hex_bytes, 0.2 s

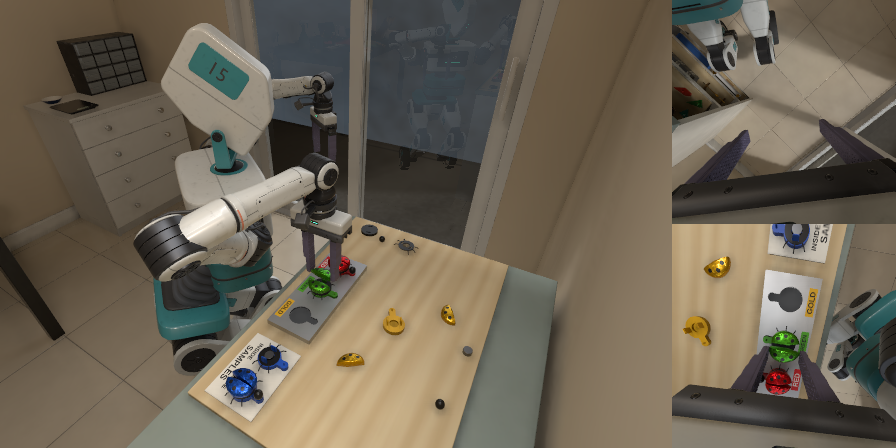R -35 592 644, 0 100 0, -86 0 50, 55. L -47 583 1255, 0 100 0, -42 0 91, 128. Base. Camera 672, 0 58 81, 100 1 0

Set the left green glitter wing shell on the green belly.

7FF809838800800800A5E800800800800800800000800800800
